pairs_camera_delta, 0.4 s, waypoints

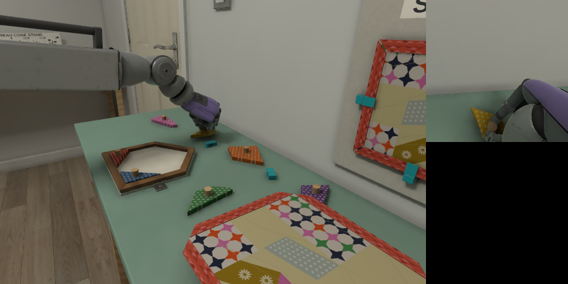R -20 -47 775, -3 62 78, 100 3 1, 0, tips 14 35 122, 16 60 122, 7 33 74, -8 29 68, -17 31 60. Base. Camera 299, 0 -92 -40

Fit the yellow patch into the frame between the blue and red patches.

position x=+0 y=-8 z=-4 grip=+1 thumb thumb_x=+0 thumb_y=+4 thumb_z=-1 index index_x=+1 index_y=-4 index_z=-1 middle middle_x=+0 middle_y=+0 middle_z=+3 ring ring_x=+0 ring_y=+1 ring_z=+1 little little_x=+0 little_y=+0 little_z=+2
